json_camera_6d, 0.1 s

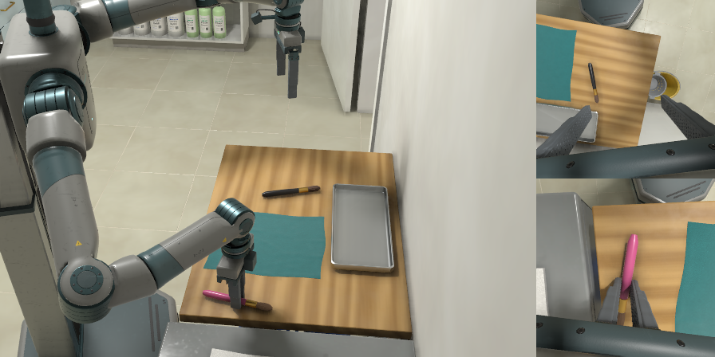R -73 291 1466, 0 80 60, 28 -58 76, 17. L 52 -275 1740, 0 80 60, -21 -59 78, 128. Camera 1128, 0 -80 -60
{"right": {"position": [-0.073, 0.291, 1.466], "rotation": [-0.959, -0.172, 0.223, 0.282, -0.579, 0.765], "gripper": 0.017}, "left": {"position": [0.052, -0.275, 1.740], "rotation": [-0.978, 0.125, -0.165, -0.207, -0.590, 0.780], "gripper": 0.128}}

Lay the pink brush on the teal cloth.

{"right": {"position": [-0.073, 0.288, 1.463], "rotation": [-0.959, -0.173, 0.223, 0.282, -0.580, 0.765], "gripper": 0.000}, "left": {"position": [0.049, -0.277, 1.741], "rotation": [-0.978, 0.125, -0.165, -0.207, -0.590, 0.781], "gripper": 0.128}}
